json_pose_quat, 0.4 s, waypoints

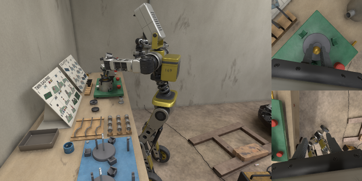R 290 -309 205, 0 0 -100, -63 -78 0, 53. L 567 -122 108, 35 -20 -92, -49 -87 0, 21. Base. Camera -228 1124 571, 33 -86 -40, -93 -36 1
{"right": {"position": [0.290, -0.309, 0.205], "rotation": [0.001, 0.942, -0.335, -0.001], "gripper": 0.053}, "left": {"position": [0.567, -0.122, 0.108], "rotation": [0.052, 0.947, -0.247, 0.199], "gripper": 0.021}, "base": [0.000, 0.000, 0.000]}

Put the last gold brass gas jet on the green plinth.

{"left": {"position": [0.568, -0.130, 0.088], "rotation": [0.054, 0.944, -0.254, 0.201], "gripper": 0.000}}
